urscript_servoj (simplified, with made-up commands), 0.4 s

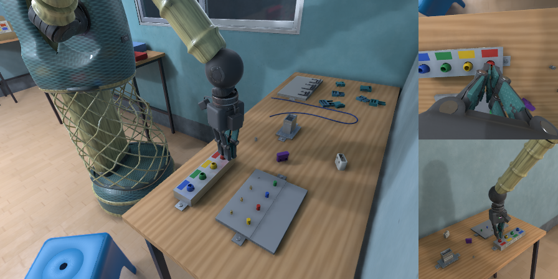R joints 129 24 -7 88 -15 -39 31, 777 -510 64, 0 0 -100, 67 74 0, 4. Torso joints 589. Camera 888 -1018 465, -25 78 -57, 96 25 -7
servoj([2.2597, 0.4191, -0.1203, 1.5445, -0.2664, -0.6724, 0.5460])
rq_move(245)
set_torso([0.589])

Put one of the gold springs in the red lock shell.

servoj([2.2503, 0.4201, -0.1190, 1.5431, -0.2656, -0.6641, 0.5453])
rq_move(254)
